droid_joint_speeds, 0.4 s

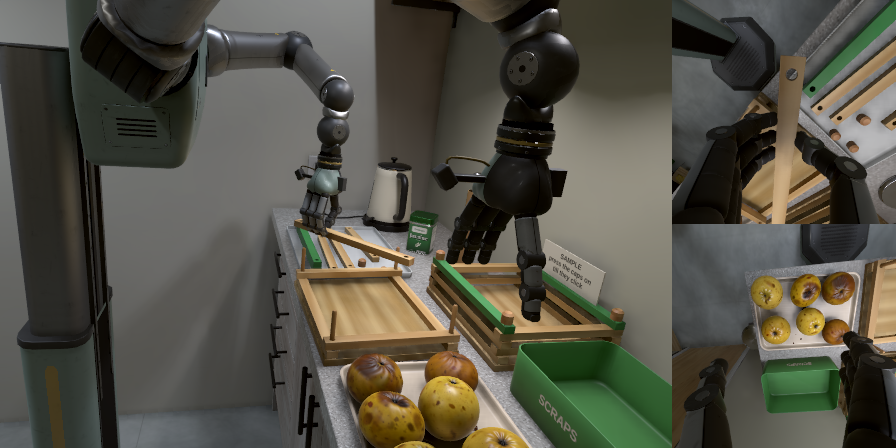R joints -37 126 27 98 -70 26 33, 505 -453 302, 0 0 -100, 0 100 0, 126, tips 0 -75 145, 23 74 147, 0 74 147, -23 74 147. L joints 99 43 -115 123 -68 -1 28, 409 176 148, -5 -6 -100, 77 64 -8, 16, tips 0 20 145, 23 -14 146, 0 -14 147, -23 -14 147. Torso joints 918. Base. Camera 198 -934 521, 21 93 -31, 98 -19 8

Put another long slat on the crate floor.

[0.00, 0.00, 0.00, 0.00, 0.00, 0.00, 0.00, 0.00, 0.000, 0.000, 0.000, 0.000, 0.000, 0.000, 0.000, 0.000, 0.000, 0.000, 0.000, 0.000, -0.01, -0.19, 0.02, 0.02, -0.01, 0.01, -0.52, 0.99, 0.000, 0.000, 0.000, 0.000, 0.000, 0.000, 0.000, 0.000, 0.000, 0.000, 0.000, 0.000, 0.000, 0.000, 0.000, 0.000]
